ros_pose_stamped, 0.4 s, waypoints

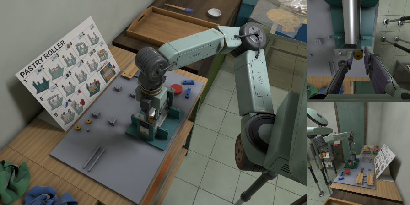R 576 9 178, 1 0 -100, -100 -1 -1, 27. Camera 345 428 845, 29 -56 -77, -88 -47 0
pose: {position: {x: 0.5757, y: 0.0085, z: 0.1775}, orientation: {x: -0.711, y: 0.703, z: -0.002, w: 0.002}}
gripper: {position: 0.0270}

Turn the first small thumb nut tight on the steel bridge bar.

pose: {position: {x: 0.5769, y: 0.0086, z: 0.1770}, orientation: {x: -0.952, y: 0.305, z: 0.000, w: 0.004}}
